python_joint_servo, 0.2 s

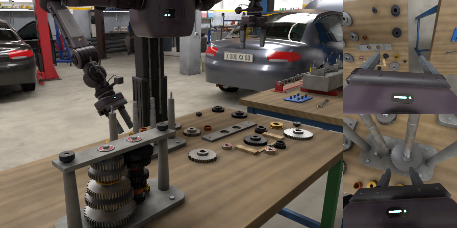R joints 75 89 -121 100 -12 5 -112, 429 -420 80, 50 27 -83, 49 -87 1, 51. L joints 130 46 -124 118 -75 22 157, 425 206 329, 0 0 -100, 0 100 0, 110. Torso joints 818. Base. Camera 1383 -868 439, -79 54 -29, 56 83 -1
right.servo_j([1.305, 1.548, -2.117, 1.749, -0.205, 0.082, -1.953])
right.gripper.move(0.051)
left.servo_j([2.267, 0.810, -2.162, 2.062, -1.302, 0.378, 2.735])
left.gripper.move(0.110)
torso.move(0.818)
base.move(0.000, 0.000, 0.000)

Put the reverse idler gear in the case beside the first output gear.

right.servo_j([1.245, 1.617, -2.145, 1.926, -0.105, -0.114, -1.880])
left.servo_j([2.266, 0.808, -2.162, 2.059, -1.302, 0.379, 2.734])
